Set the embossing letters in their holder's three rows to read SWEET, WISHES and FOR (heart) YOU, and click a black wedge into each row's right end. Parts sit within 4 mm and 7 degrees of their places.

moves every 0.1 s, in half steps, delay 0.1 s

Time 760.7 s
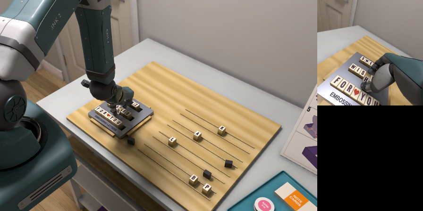C543 R460695455478597514566504575020t515522625i515571626m507544574e454556421

R499502499
R499502499
hold
hold
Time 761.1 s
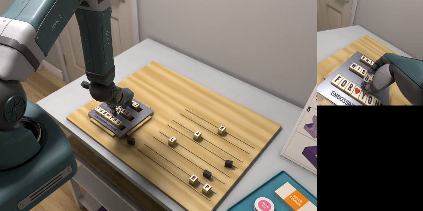C543 R460696455478597514566504575020t515522625i515571626m507544574e454557421

hold
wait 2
R499500499503500500500t500505500i500494500
R500500500504500499500
Rt500505500i500494500
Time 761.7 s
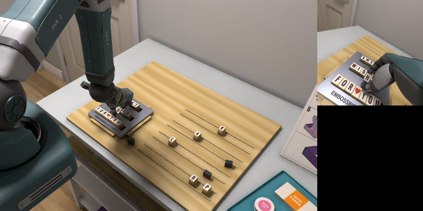C543 R460696455479596516567502575016t515525625i515568626m507544574e454557421

Rt500505500i500499500
Rt500505500
Rt500502499i501494498m499500499
R500500500499500501500m500500498
